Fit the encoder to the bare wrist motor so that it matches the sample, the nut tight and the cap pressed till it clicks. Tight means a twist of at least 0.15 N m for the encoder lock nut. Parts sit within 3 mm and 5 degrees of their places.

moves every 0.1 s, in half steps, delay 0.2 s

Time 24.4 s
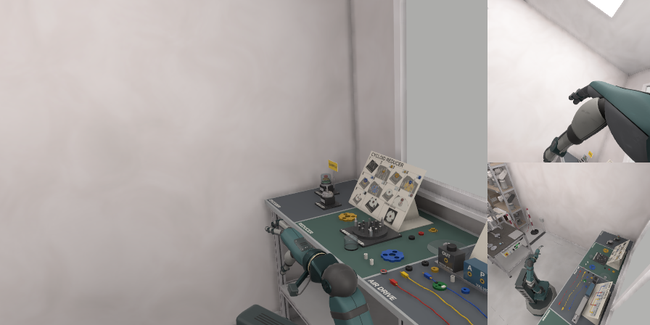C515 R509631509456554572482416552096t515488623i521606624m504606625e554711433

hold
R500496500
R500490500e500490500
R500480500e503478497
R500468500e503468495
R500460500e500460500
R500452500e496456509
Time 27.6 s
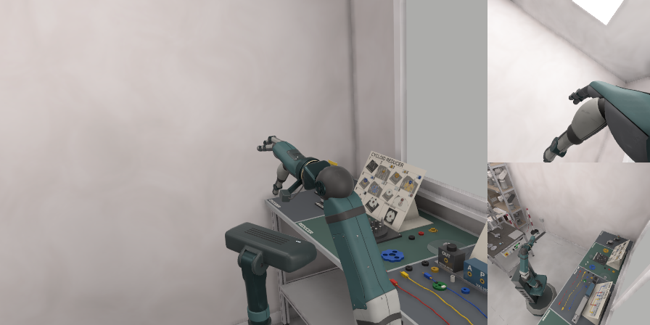C515 R509575509456554572482416552096t515488623i521606624m504606625e554655432

hold
hold
R500498500
R500490500e500490500
R500480500e500480500
R500470500e500468498
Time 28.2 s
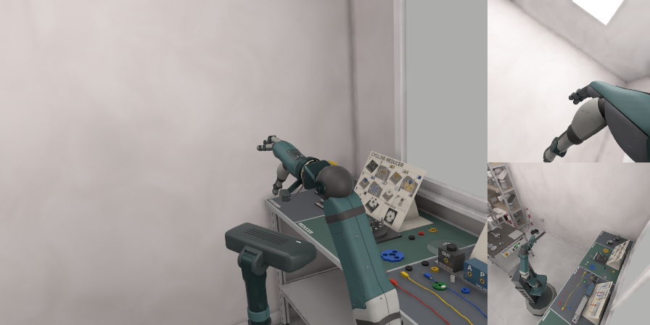C515 R509575509456554572482416552096t515488623i521606624m504606625e554655433

R500460500e500462502
R500452500e496456509
R500448500e490454518
R500452500e493456511
R500454500e497456505
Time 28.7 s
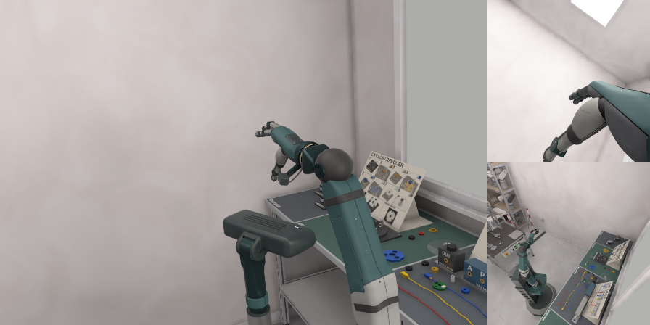C515 R509565509456554572482416552096t515488623i521606624m504606625e554647434

R500456498e500458502
R500458500e500458498
R500460502e500458498
R500460500e501458496
R500458500e500458500
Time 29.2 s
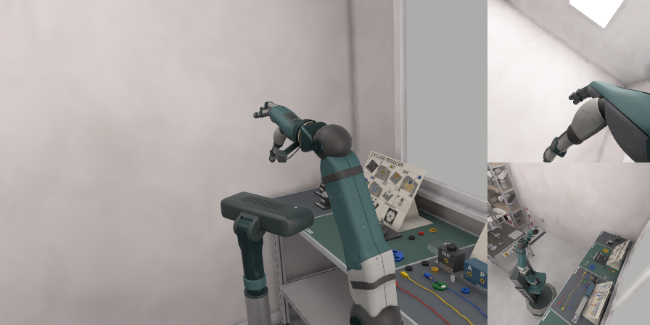C515 R509553509456554572482416552096t515488623i521606624m504606625e553635436

R500458500e500458498
R500458500e500458500
R500460500e501460496
R500458500e500458500
R500456500e500458500
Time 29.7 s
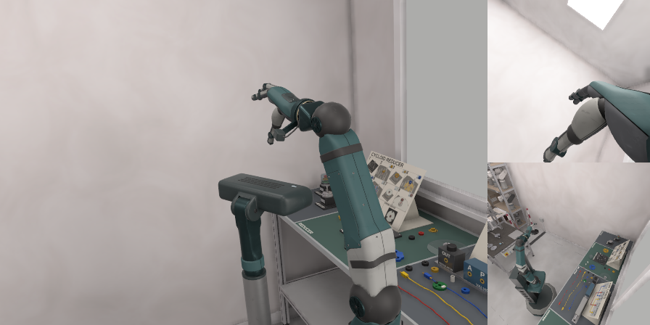C515 R509543509456554572482416552096t515488623i521606624m504606625e553624435

R500456500e500456502
R500458500e500458498
R500458498e500458498
R500458498e500458500
R500458500e500458498
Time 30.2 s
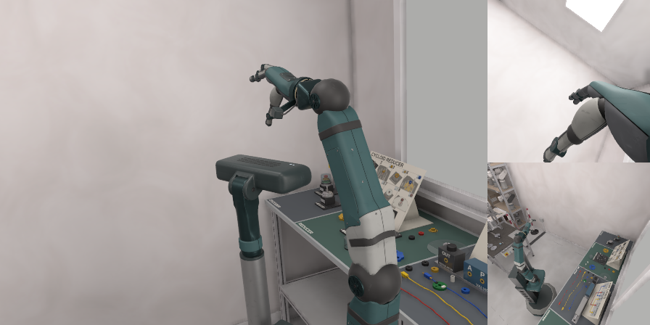C515 R509530509456554572482416552096t515488623i521606624m504606625e553613435

R500460500e503458495
R500464500e507460485
R500472500e511466480
R502484498e507480487
hold
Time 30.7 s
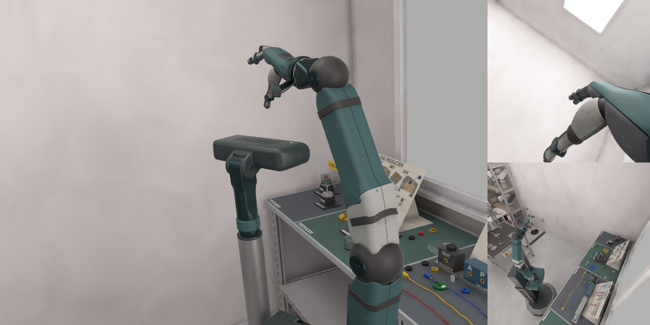C515 R509520509456554572482416552096t515488623i521606624m504606625e553601434

R500498500
hold
hold
hold
B500500503
